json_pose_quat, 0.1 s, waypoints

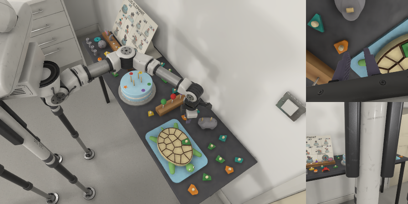R 837 -70 850, 0 -1 -100, -7 -100 1, 29. Base. Camera 567 -597 1828, 9 56 -83, 99 -16 0
{"arm": {"position": [0.837, -0.070, 0.850], "rotation": [0.006, 0.999, -0.035, -0.001], "gripper": 0.029}, "base": [0.000, 0.000, 0.000]}

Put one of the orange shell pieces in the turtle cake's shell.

{"arm": {"position": [0.845, -0.031, 0.829], "rotation": [0.006, 1.000, -0.018, 0.000]}}
